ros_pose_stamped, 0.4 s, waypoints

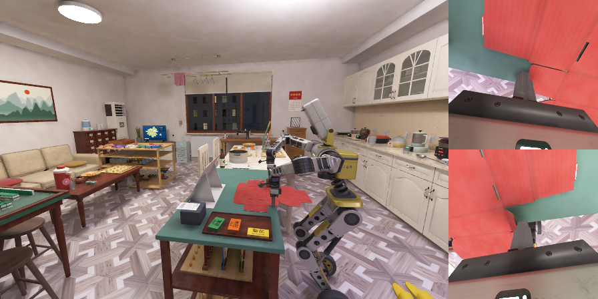R 401 -137 841, -1 14 -99, 10 -98 -14, 0. L 365 230 792, 0 5 -100, 10 -99 -5, 0. Base. Camera 356 1363 1353, 27 -95 -18, -96 -27 -1
right_pose: {position: {x: 0.4014, y: -0.1366, z: 0.8412}, orientation: {x: -0.996, y: -0.050, z: 0.003, w: 0.072}}
right_gripper: {position: 0.0000}
left_pose: {position: {x: 0.3650, y: 0.2302, z: 0.7924}, orientation: {x: -0.998, y: -0.050, z: 0.001, w: 0.025}}
left_gripper: {position: 0.0000}
base: {forward: 0.0000, left: 0.0000, turn_left: 0.000}

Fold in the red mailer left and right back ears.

right_pose: {position: {x: 0.3924, y: -0.0845, z: 0.8450}, orientation: {x: -0.985, y: -0.049, z: 0.008, w: 0.163}}
right_gripper: {position: 0.0001}
left_pose: {position: {x: 0.3660, y: 0.2266, z: 0.7905}, orientation: {x: -0.999, y: -0.048, z: 0.000, w: 0.017}}
base: {forward: 0.0000, left: 0.0002, turn_left: 0.001}
